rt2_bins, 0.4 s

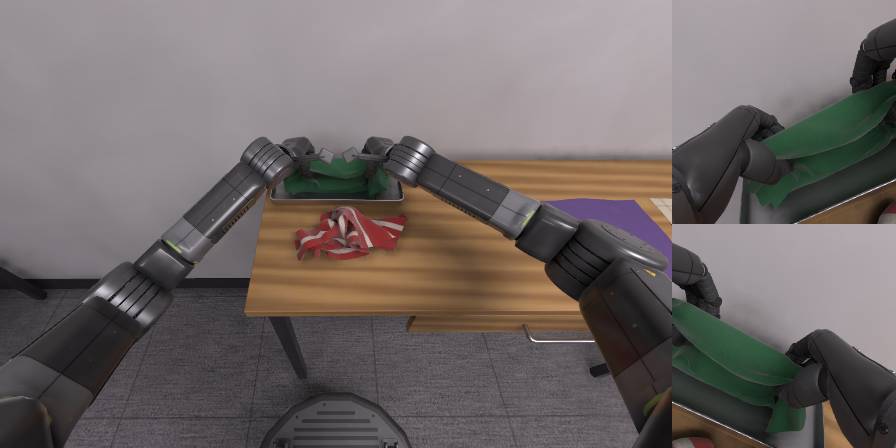R 645 -73 874, 25 21 -94, 97 1 26, 12, tips 15 35 124, 21 62 126, 4 62 125, -12 61 121, -28 58 109. L 646 63 874, 26 -22 -94, -96 1 -27, 14, tips 16 -38 122, 21 -68 124, 5 -66 127, -12 -70 121, -28 -104 102. Base. Head 0 50. Camera 88 0 1378, 61 0 -79, 0 -100 0

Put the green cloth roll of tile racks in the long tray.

0 125 128 130 126 153 132 255 128 129 127 128 128 128 128 128 128 128 128 128 128 127 128 125 128 130 130 153 123 254 128 128 128 128 128 128 128 128 128 128 128 128 128 128 128 128 128 128 128 128
